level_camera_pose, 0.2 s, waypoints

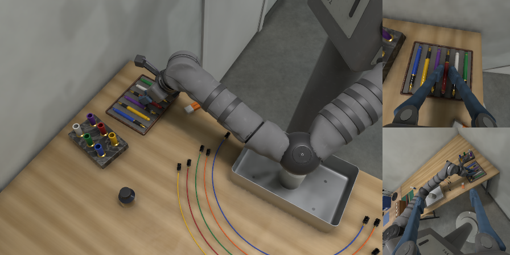R 144 398 774, -31 67 -67, -63 38 68, 124. L -141 811 636, -48 82 32, 56 0 83, 13. Camera 836, 0 84 54, 100 0 0
R536600443469567433437538568124 L465703409452582532556500583013

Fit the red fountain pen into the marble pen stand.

L465705409452582532555500583013
